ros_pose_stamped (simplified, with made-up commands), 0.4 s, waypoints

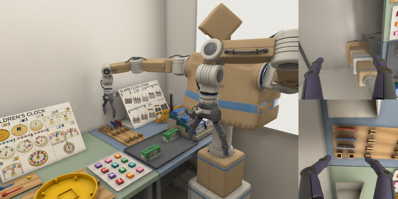R 296 -690 123, 6 2 -100, -12 99 1, 88, tips 0 -53 146, 0 52 147. L 368 180 273, 0 0 -100, 0 -100 0, 126, tips 0 75 146, 0 -74 147. Base. Camera 926 601 636, -58 -76 -29, -79 61 -3
right_pose: {position: {x: 0.2965, y: -0.6903, z: 0.1226}, orientation: {x: -0.058, y: 0.998, z: 0.009, w: 0.028}}
right_gripper: {position: 0.0882}
right_thumb: {thumb_x: 0.0000, thumb_y: -0.0528, thumb_z: 0.1462}
right_index: {index_x: 0.0000, index_y: 0.0520, index_z: 0.1467}
left_pose: {position: {x: 0.3677, y: 0.1801, z: 0.2731}, orientation: {x: -1.000, y: 0.000, z: 0.001, w: 0.001}}
left_gripper: {position: 0.1261}
left_thumb: {thumb_x: 0.0000, thumb_y: 0.0746, thumb_z: 0.1460}
left_index: {index_x: 0.0000, index_y: -0.0741, index_z: 0.1465}
base: {forward: 0.0000, left: 0.0000, turn_left: 0.000}

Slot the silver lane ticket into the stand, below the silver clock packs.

right_pose: {position: {x: 0.2970, y: -0.7010, z: 0.0850}, orientation: {x: -0.047, y: 0.999, z: 0.003, w: 0.027}}
right_gripper: {position: 0.0887}
right_thumb: {thumb_x: 0.0000, thumb_y: -0.0529, thumb_z: 0.1462}
right_index: {index_x: 0.0000, index_y: 0.0526, index_z: 0.1465}
left_pose: {position: {x: 0.3681, y: 0.1802, z: 0.2728}, orientation: {x: -1.000, y: 0.000, z: 0.001, w: 0.001}}
base: {forward: 0.0000, left: -0.0001, turn_left: 0.000}
